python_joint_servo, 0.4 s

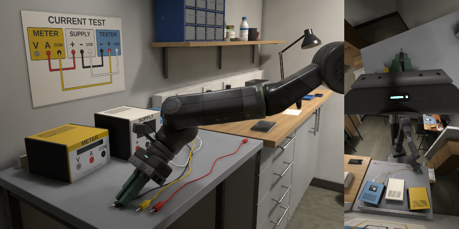R joints -1 36 64 43 51 -64, 727 85 17, 52 55 -66, 73 -69 0, 11. Torso joints 207. Camera 477 668 369, 21 -95 -24, -98 -22 -2
arm.servo_j([-0.020, 0.621, 1.110, 0.757, 0.893, -1.125])
arm.gripper.move(0.011)
torso.move(0.207)

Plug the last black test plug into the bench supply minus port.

arm.servo_j([-0.008, 0.598, 1.114, 0.733, 0.886, -1.079])
arm.gripper.move(0.000)
